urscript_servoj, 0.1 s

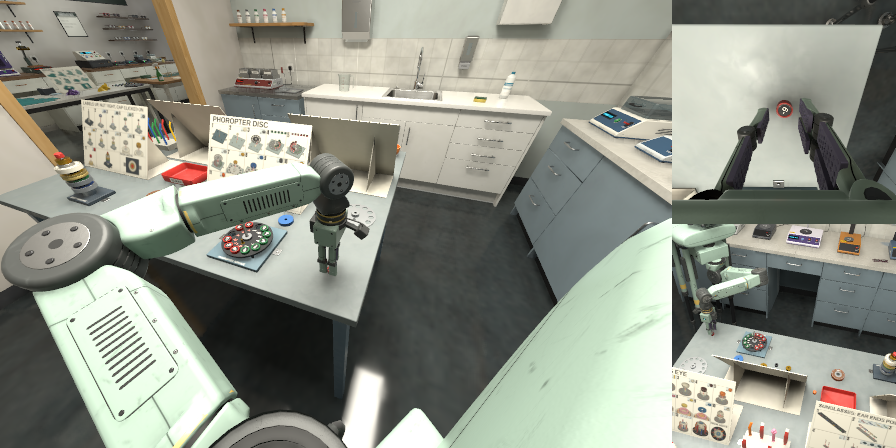R joints -23 106 81 119 72 90 48, 549 -256 42, 0 0 -100, -59 81 0, 38. Torso joints 613. Base. Head -34 40. Camera 226 -48 492, 63 -43 -64, -56 -83 0
servoj([-0.4093, 1.8465, 1.4088, 2.0714, 1.2552, 1.5781, 0.8300])
rq_move(174)
set_torso([0.613])
set_base([0.000, 0.000, 0.0000])
set_head([-0.6001, 0.7004])

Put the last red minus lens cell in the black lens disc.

servoj([-0.4081, 1.8313, 1.4357, 2.0846, 1.2820, 1.5592, 0.8232])
